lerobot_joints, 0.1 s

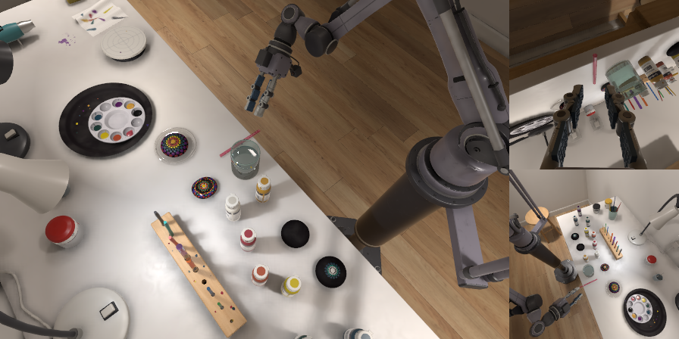R joints 43 55 150 49 106 -69, 436 -172 70, 29 71 -63, -63 64 43, 32. Camera 399 363 762, 2 -45 -89, -99 -11 3
{"j1.pos": 43.0, "j2.pos": 55.0, "j3.pos": 149.8, "j4.pos": 48.7, "j5.pos": 105.8, "j6.pos": -69.3, "grip.pos": 30}

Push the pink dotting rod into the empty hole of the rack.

{"j1.pos": 43.0, "j2.pos": 55.1, "j3.pos": 150.1, "j4.pos": 48.8, "j5.pos": 105.8, "j6.pos": -69.3, "grip.pos": 30}
